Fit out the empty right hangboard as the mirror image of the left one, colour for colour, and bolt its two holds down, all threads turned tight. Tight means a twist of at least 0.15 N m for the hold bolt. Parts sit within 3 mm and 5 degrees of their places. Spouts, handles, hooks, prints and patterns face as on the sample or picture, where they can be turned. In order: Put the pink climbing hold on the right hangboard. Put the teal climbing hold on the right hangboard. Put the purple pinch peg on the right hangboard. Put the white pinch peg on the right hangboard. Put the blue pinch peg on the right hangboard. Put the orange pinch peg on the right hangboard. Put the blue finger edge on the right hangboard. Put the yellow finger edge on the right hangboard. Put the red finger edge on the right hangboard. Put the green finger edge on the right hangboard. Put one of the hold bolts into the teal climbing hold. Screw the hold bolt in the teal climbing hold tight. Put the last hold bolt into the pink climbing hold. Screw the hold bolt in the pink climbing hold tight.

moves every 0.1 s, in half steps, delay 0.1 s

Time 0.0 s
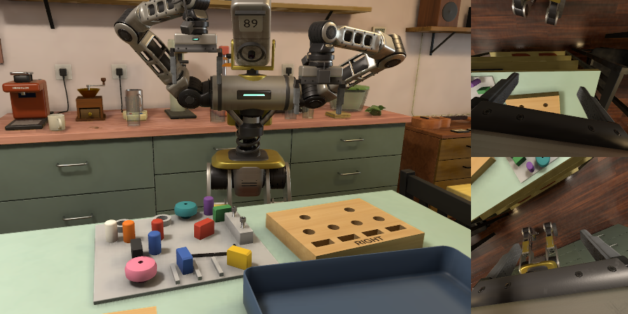C516 R474524522500600500400500495110e420484567 L559544522500600500600500504110e619501559

hold
B500500497
B502500489
B504500477
B506500465
L497500499 B507500455
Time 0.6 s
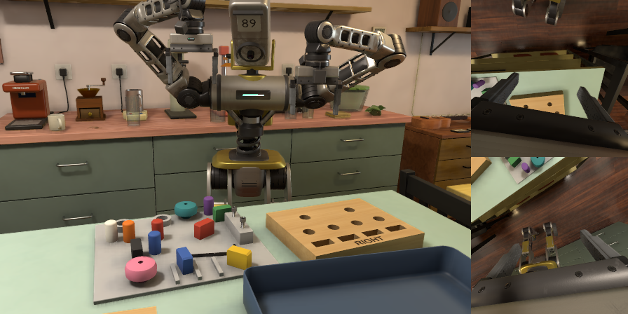C516 R470524523500600500400500500110e419484570 L555544519500600500600500499110e618501555

R498500501 B508499446
B510499439
B511499432
B512500427
R498500501 B512499423
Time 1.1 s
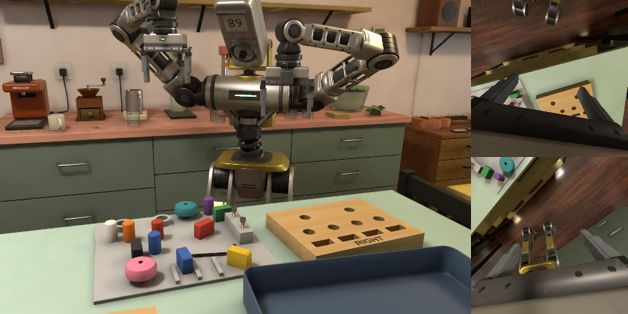C516 R450524530500600500403500523110e411484587 L532544507500600500597500477110e603501530

B512499422
L497500499 B512499422
B512499424
B511499428
B510499433
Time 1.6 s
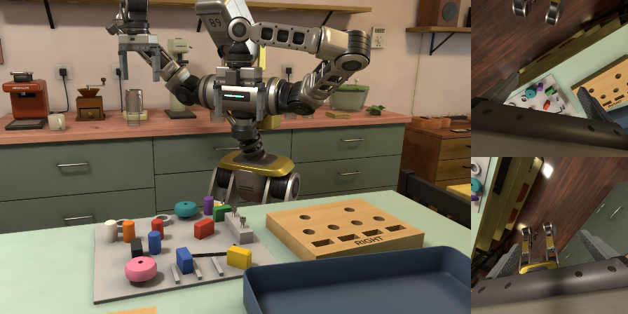C516 R428524547500600500413500550110e407485612 L500544501500600500587500450110e574501502

B509500440
L503500501 B508500448
R502500499 B507500458
R502500499 B505500468
B503500479
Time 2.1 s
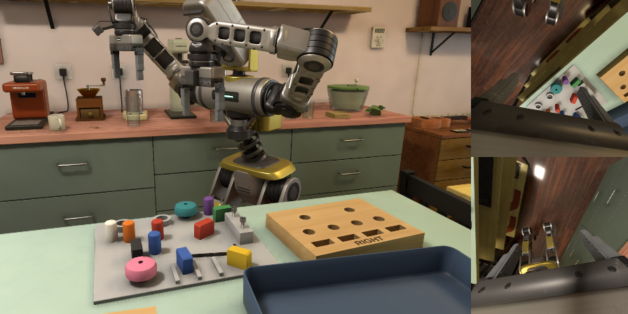C516 R416524561500600500425500566110e409485630 L477544502500600500575500434110e549501487

L502500499 B502500491
R502500499 B507500501
R501500497 L502500499 B519500510
B534500517
B547501523
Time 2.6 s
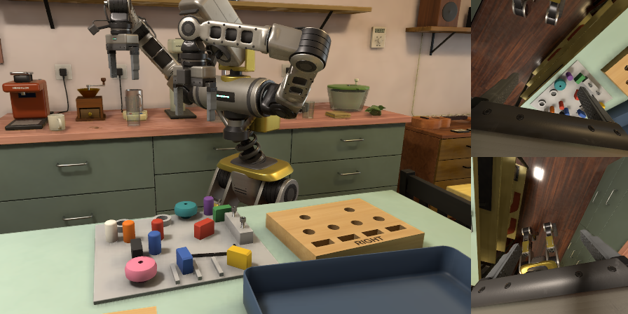C516 R411524555500600500425500566110e404484625 L473544496500600499575500434110e542501481

L498502496 B555501526
B558502528
B555502527
B547501523
B534500517
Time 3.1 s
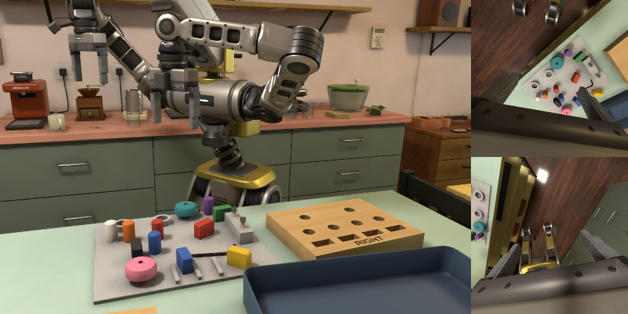C516 R398524525500600500419500559110e386484598 L464544472500600500581500441110e536501465

B519500509
L502498504
hold
hold
hold
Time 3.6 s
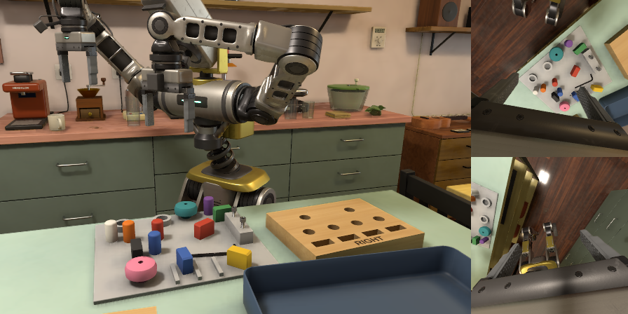C516 R395524518500600500418500557110e380484586 L463544466500600500582500443110e533501459

hold
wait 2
L499500498
L494500492501496502500
L485500478502488504500
L476500463500480504500e485512491
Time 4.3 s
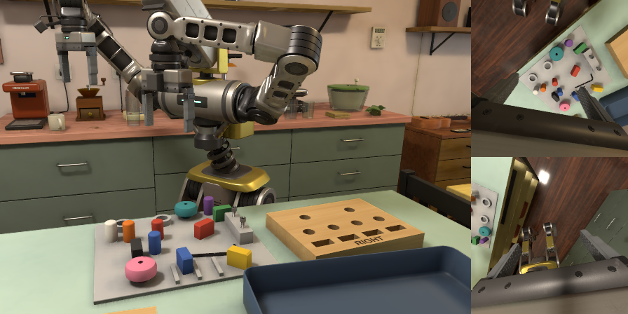C516 R395524518500600500418500557110e380484586 L462544465500600500582500443110e533501459

L469504446501472506500e478520486
L463508429502462508500e475524483
L462512414502456508500e472530482
L466522403502450508500e469536481
L474532395503444505500e467538482
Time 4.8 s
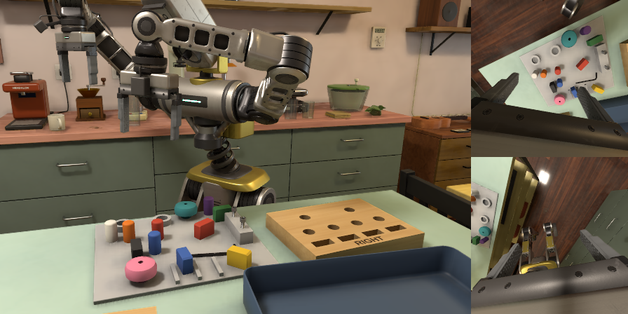C516 R395524517500600500418500557110e380484586 L453545449494600501595506470110e527507455

L483542391502440504500e466542483
L494552391503440501500e466544485
L505560396504440498500e467544486
L516566405502442495500e471544489
L524566418501448493500e476546491
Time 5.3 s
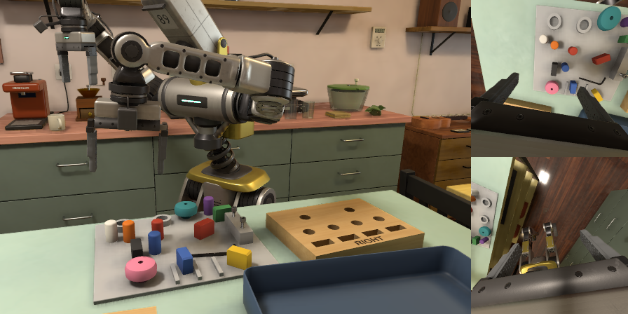C516 R395524517500600500418500557110e380484586 L450559418493600500595507530110e516520450

L528562432501454493500e482540495
L529556447501460493500e485534496
L526546461501470493500e488526497
L520532476500480496500e495520498
L510516489499490498500
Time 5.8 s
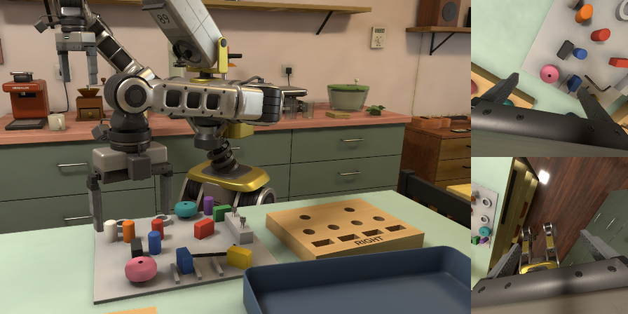C516 R395524517500600500418500557110e380484586 L456574404499600500579501561110e512528449

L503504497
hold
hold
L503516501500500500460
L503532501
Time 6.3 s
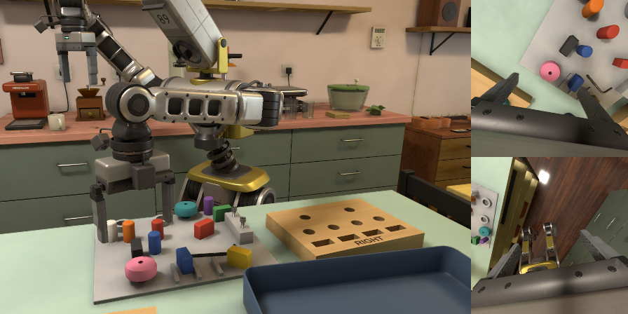C516 R395524517500600500418500557110e380484586 L458576402500600500577500564110e512529449

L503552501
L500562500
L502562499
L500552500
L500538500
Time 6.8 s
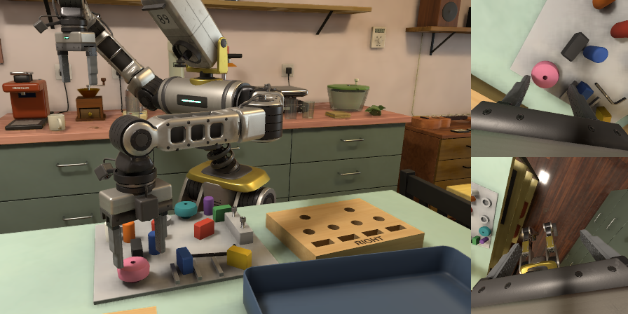C516 R395524517500600500418500557110e380484586 L458590402500600500576500565070e514536448

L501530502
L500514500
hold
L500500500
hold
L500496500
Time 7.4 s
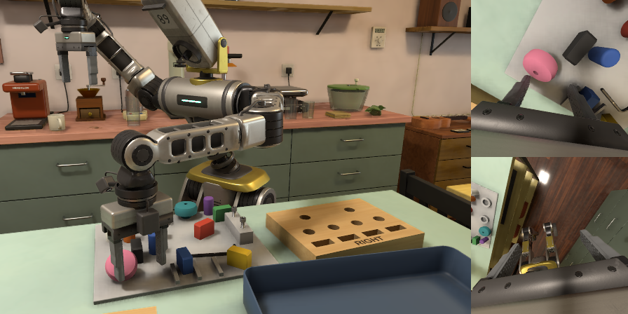C516 R395524517500600500418500557110e380484586 L458595402500600500576500565070e514539448

L500478500
L500456500
L500434500
L500422500
L498432501
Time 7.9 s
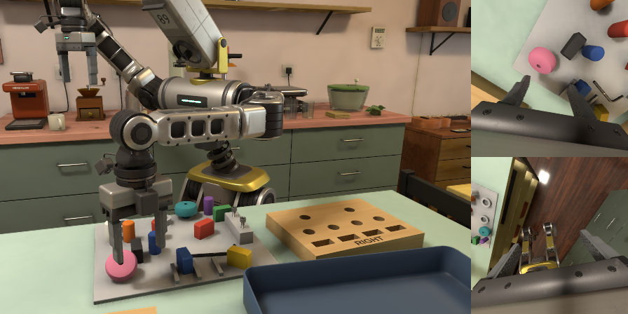C516 R395524517500600500418500557110e380484586 L458582402500600500576500565070e514533449

L498452501
L500476500
L500492500
hold
hold
L500500500500454500500
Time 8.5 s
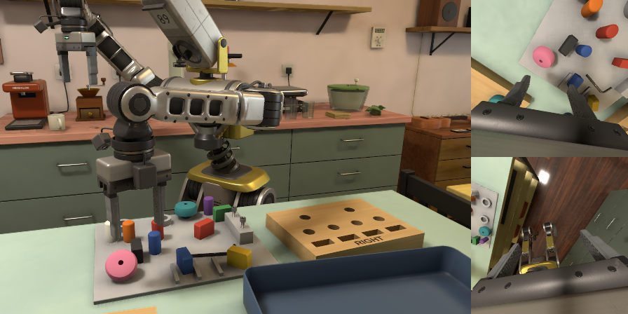C516 R395524517500600500418500557110e380484586 L458575402500600500576500565070e513530449

L500500500500408500500
L500500500500390500500
L500502500500390500500
L500502500500390500500
L502500499500390500500
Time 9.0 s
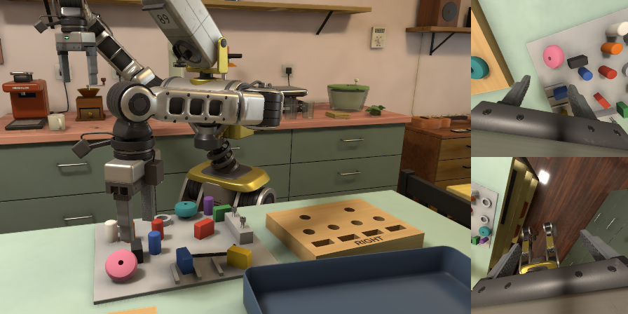C516 R395524517500600500418500557110e380484586 L458576402500600500512500599070e513530449

L500500500500390500500
L500500500500388500500
L500500500500388500500
L498500501502396499500e497492503
L492506502502426499500
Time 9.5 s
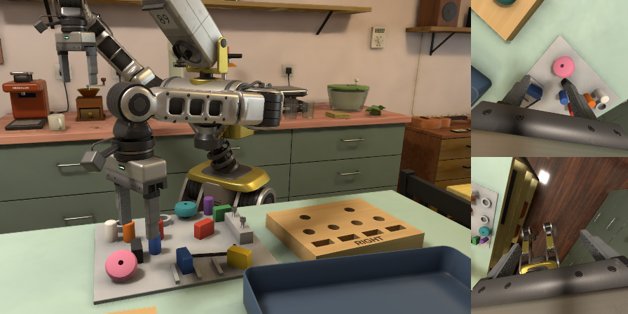C516 R395524517500600500418500557110e380484586 L458576402500600500415500553070e512529449

L486510502502456499500
L483512501504468498500
L483510501504468500500
L484512503504468500500
L486512502503468501500
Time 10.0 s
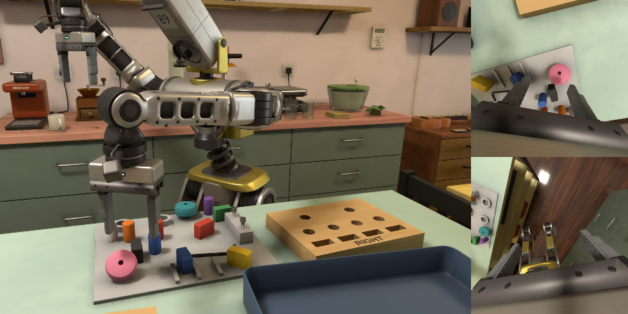C516 R395524517500600500418500557110e380484586 L454578403500600503401500513070e506530450

L486510502503468501500
L484510503504468500500
L482510504504472500500
L483510501502478499500
L491508500500486500500
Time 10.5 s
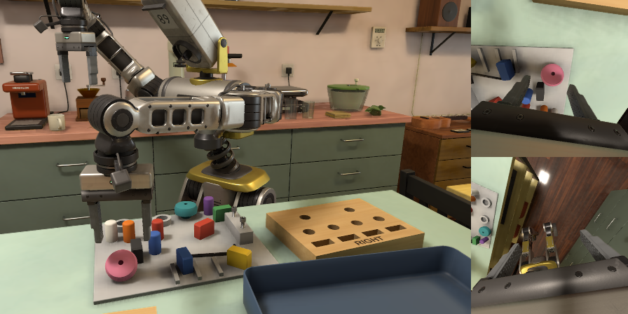C516 R395524517500600500418500557110e380484586 L450581404499600506401500485070e501532451

hold
hold
hold
L500514500
L499532498502500499500
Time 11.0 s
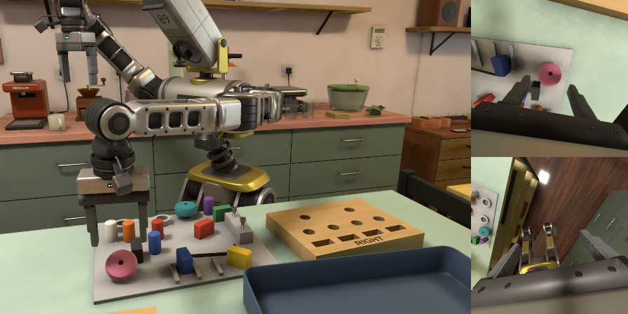C516 R395524517500600500418500557110e380484586 L449582404498600506402500481070e501533451

L499546498
L498548501
L502540499
L502528499
L500514500
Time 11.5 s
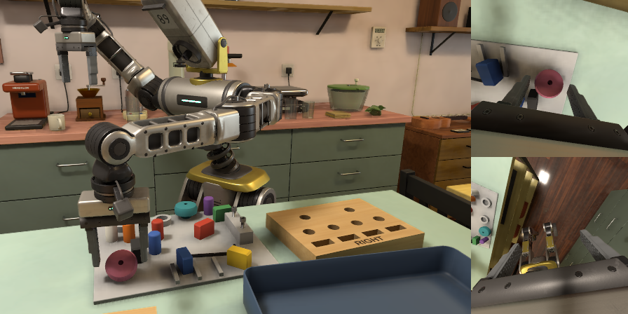C516 R395524517500600500418500557110e380484586 L449593403499600507402500481070e500538451

hold
hold
hold
L500500500500500500460
L500500500500500500460
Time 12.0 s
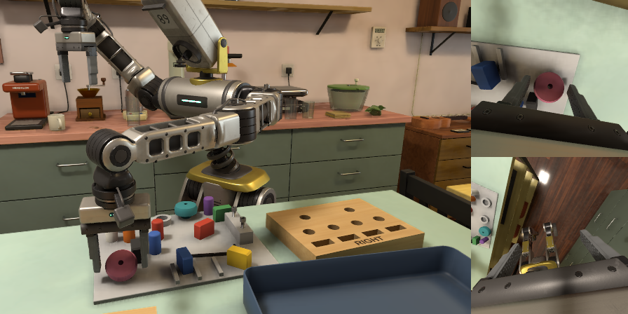C516 R395524517500600500418500557110e380484586 L449594404499600507402500481055e500538451

L500500500500500500460
L500500500500500500490
L500500500500500500490
L500500500500500500490
L500490500
L500470500
L501448502500502500500
L503432503498504501500
